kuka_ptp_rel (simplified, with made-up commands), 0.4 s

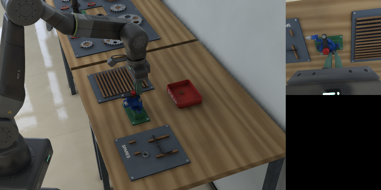R joints -33 31 80 0 69 9, 515 215 83, 0 0 -100, -40 91 0, 9. Torso joints 369. Base. Camera 662 -853 941, -9 77 -63, 100 8 -5

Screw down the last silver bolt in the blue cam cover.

PTP_REL {A1 -0.20, A2 -0.19, A3 0.35, A4 -0.29, A5 -0.45, A6 -2.55}
GRIP(23.7)
